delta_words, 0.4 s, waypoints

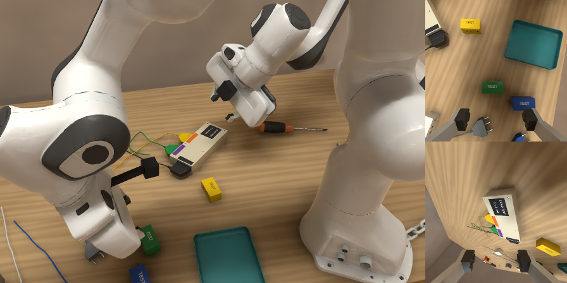R 25 496 707, -53 85 7, 55 41 -73, 56. L -153 509 380, 41 89 21, 45 0 -89, 70. Camera 631, 0 66 76, 100 0 0

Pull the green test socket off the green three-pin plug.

R right 0 ccw 1 L left 2 up 8 near 3 tipaway 0
